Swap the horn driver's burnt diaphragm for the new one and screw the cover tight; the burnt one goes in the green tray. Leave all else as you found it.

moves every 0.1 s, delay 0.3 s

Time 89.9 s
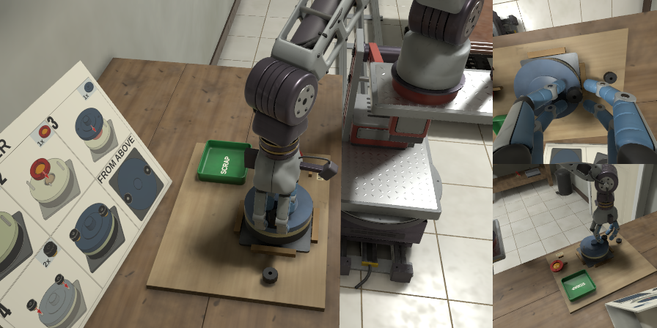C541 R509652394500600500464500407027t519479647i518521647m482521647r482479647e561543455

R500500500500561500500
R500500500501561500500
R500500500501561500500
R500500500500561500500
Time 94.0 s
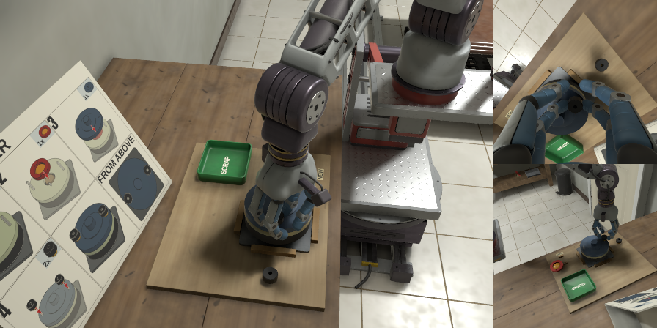C541 R512653391500600500426500432014t519485647i518515646m482518647r482482647e563544453

R501500508500444500500
R499499507500456500500m500486495
R499499504500471500500m500485495r500514495
R499497502500486499500
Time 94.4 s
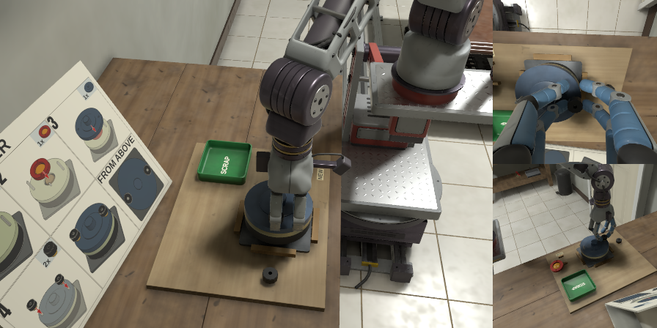C541 R513652394500600500500500400014t519485647i518515646m482518647r482482647e564541455

R500495501m500484494r500515494
R500491500
R500489500r500516494
R500490500m500483494
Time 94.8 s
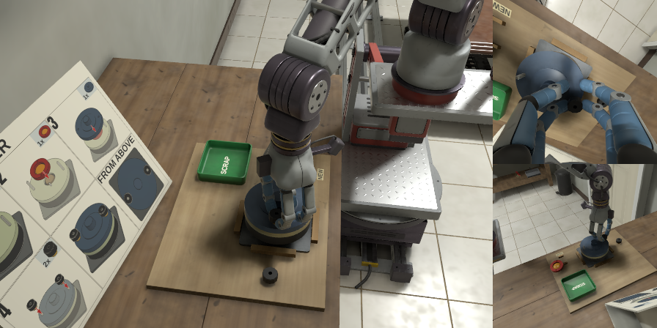C541 R513652395500600500536500407014t519485647i518515646m482517647r482482647e564540457

R500492500r500516494
R500495500r500517493
Rm500482493
hold
